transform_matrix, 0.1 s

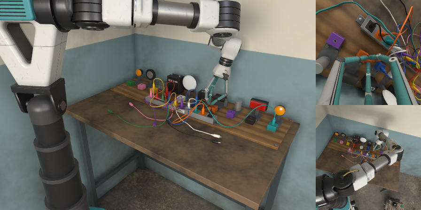R 464 -585 59, -3 24 -97, 40 89 21, 8, tips 0 -8 197, 7 2 197, -14 8 200. Base. Camera -655 -488 608, 88 13 -46, 14 -99 -1
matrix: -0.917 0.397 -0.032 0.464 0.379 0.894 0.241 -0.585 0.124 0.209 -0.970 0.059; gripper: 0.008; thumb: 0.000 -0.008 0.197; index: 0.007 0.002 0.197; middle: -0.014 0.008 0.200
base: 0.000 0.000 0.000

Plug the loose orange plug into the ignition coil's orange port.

matrix: -0.917 0.397 -0.032 0.461 0.379 0.893 0.241 -0.584 0.125 0.209 -0.970 0.074; gripper: 0.000; thumb: 0.000 -0.006 0.197; index: -0.001 0.007 0.196; middle: 0.003 -0.004 0.193
